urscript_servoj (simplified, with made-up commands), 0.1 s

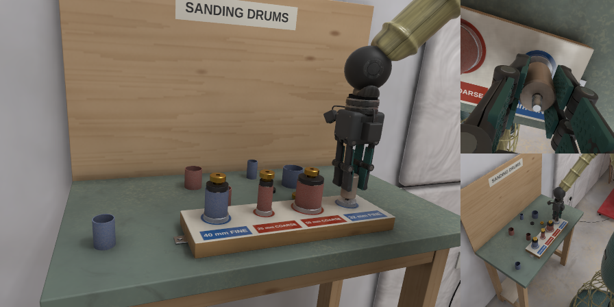R joints 157 46 -5 131 -73 -41 64, 510 -419 947, -1 0 -100, -40 -91 0, 27. Torso joints 672. Camera 198 245 1180, 69 -67 -27, -68 -73 5
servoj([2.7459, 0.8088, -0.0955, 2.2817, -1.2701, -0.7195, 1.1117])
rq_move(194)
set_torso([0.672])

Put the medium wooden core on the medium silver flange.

servoj([2.7251, 0.8035, -0.0954, 2.2813, -1.2897, -0.6972, 1.1279])
rq_move(216)
